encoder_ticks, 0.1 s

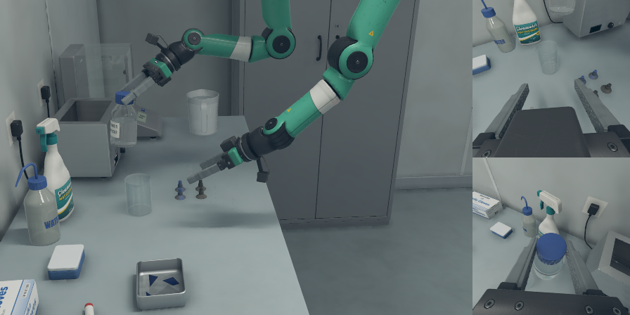R joints 41 -15 114 25 -46 150, 336 -396 298, 80 -30 -53, -35 -94 0, 46. L joints -39 16 35 -82 23 66, 293 -165 136, 33 -78 -54, -92 -39 0, 80. Torso joints 627. Base. Camera 1210 727 718, -71 -59 -39, -64 76 1
2517,1874,3350,2333,1529,3758,46,1600,2229,2446,1113,2314,2799,80,627,0,0,2048

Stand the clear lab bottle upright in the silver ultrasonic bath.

2586,1940,3353,2256,1484,3856,36,1596,2226,2455,1108,2306,2810,80,627,0,0,2048
